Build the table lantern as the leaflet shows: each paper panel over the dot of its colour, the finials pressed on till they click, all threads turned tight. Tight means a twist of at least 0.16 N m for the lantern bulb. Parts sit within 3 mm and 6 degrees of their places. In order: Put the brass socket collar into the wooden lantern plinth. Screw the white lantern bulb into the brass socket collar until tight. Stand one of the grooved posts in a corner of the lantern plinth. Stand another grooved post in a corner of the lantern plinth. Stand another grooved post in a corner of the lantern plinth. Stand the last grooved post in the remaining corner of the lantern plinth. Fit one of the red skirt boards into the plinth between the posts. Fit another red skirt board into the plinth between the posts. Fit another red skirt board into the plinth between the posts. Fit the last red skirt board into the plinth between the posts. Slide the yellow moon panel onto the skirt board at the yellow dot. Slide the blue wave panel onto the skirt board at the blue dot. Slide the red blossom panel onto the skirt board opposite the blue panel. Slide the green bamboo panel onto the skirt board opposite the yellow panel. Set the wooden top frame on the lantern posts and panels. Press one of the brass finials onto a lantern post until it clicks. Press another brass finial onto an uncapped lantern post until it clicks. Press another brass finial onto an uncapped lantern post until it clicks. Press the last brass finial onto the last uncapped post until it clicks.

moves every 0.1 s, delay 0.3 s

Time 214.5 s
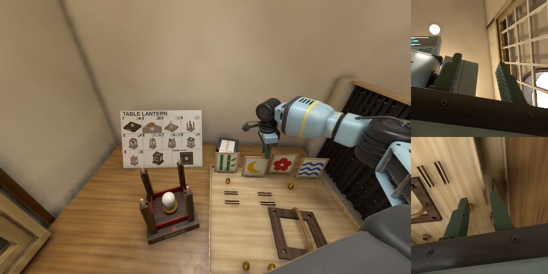C535 R565613374514599496505503600031e601550312 L428597228481412544404507474051e460604143

R500511500
hold
hold
R500500500500500500469
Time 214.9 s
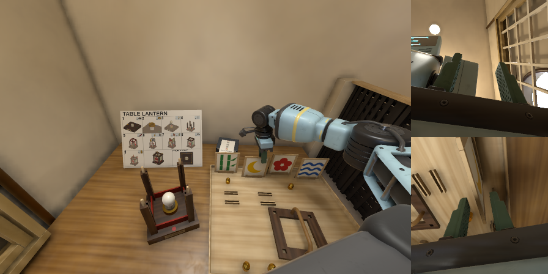C535 R564621375515599494505505600031e596554315 L428597228481412544404507474051e460604143

hold
hold
hold
hold
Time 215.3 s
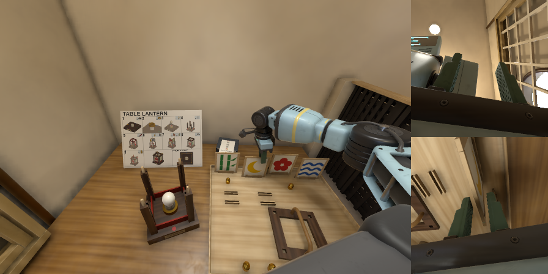C535 R564621375515599494505505600015e596555315 L428597228481412544404507474051e460604143

hold
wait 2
R500490500e501492500
R498480499
R490471495500503500500
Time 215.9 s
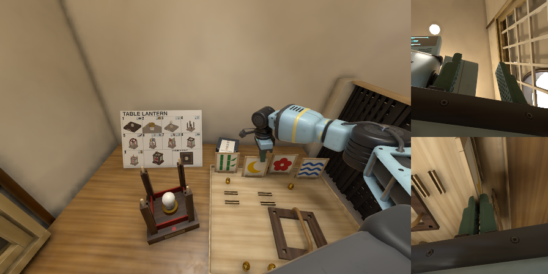C535 R564621376515599495505505600004e596555315 L428597228481412544404507474051e460604143

R481468489500506500500
R470468485500509500500
R461470481500512499500
R458471479500513499500e485486506
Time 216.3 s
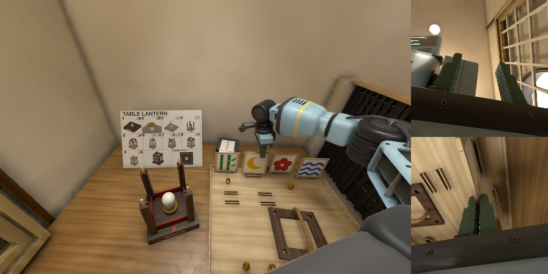C535 R561612374515599494508505600004e597551314 L428597228481412544404507474051e460604142

R458471478500513500500e485485505
R458471478500513500500
R458473478500513500500
R458472479500513500500
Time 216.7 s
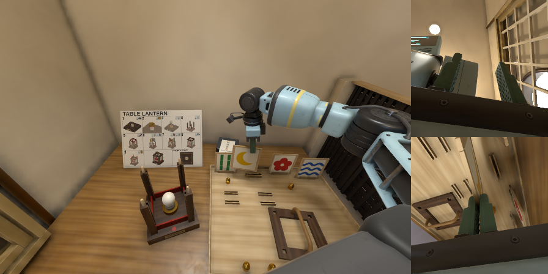C535 R545599366514599492525504597004e593545316 L428597228481412544404507474051e460604143

R459471479501513499500
R458472479501512499500e474478504
R458472478500512500500e472473502
R458471479500513500500e471476501
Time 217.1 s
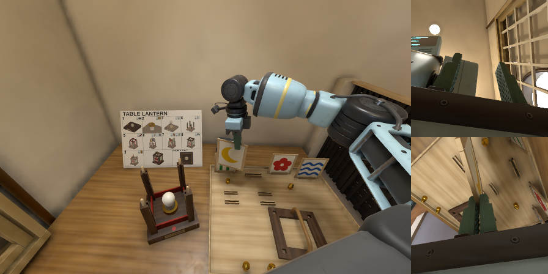C535 R527587356512599490544504590004e584540319 L428597228481412544404507474051e460604143

R458472479500513500500e470480500
R458473479501513500500e469475497
R458472479501513500500e468474494
R457475478501513500500e465480494
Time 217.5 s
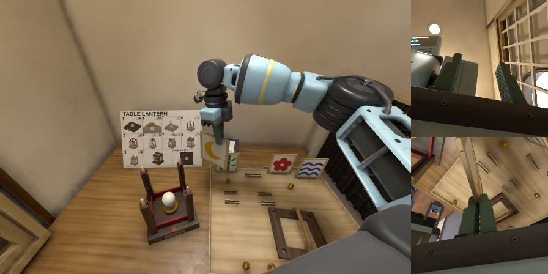C535 R508574347511599488560503580004e572530320 L428597228481412544404507474051e460604143

R456481477500514500500e464487494
R453490476501514500500e463492494
R452499476501514500500e462495493
R451505475501515500500
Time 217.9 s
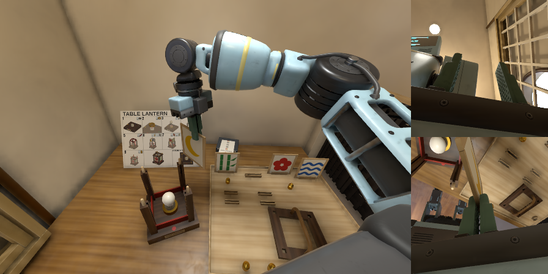C535 R490563338509599487574502567004e558521319 L428597228481412544404507474051e460604143

R451504475501515500500
R454505476501514500500
R458505479501513501500
R468504483501510501500e473499489
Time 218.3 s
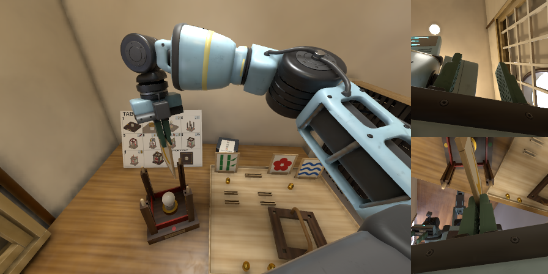C535 R469563327507599486587501549004e541518315 L428597228481412544404507474051e460604143

R477503488500507500500e480498489
R488501494e489500494
hold
hold
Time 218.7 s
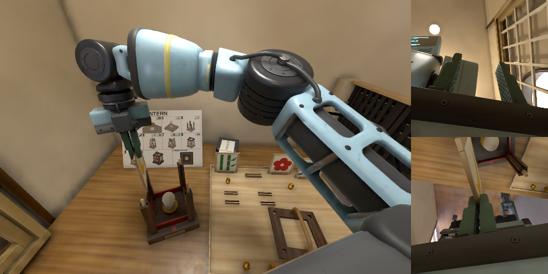C535 R453565318505599486594500533004e526519310 L428597228481412544404507474051e461604143

hold
R501505499503500502500
R501510498506501503500
R501512498
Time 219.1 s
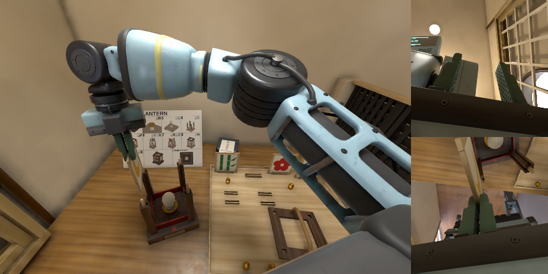C535 R451565317504599485595500531004e523519309 L428597228481412544404507474051e460604143

R500512499
R500512500
R500511500
R500507500
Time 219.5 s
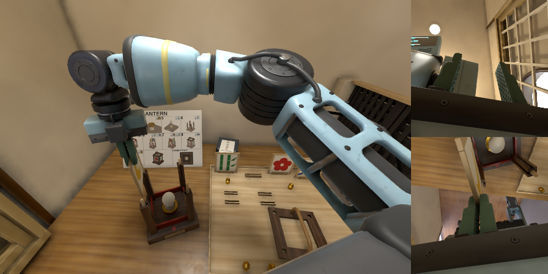C535 R451569317502600491595501530004e526519310 L428597228481412544404507474051e460604143

hold
hold
hold
R500502499501500500500
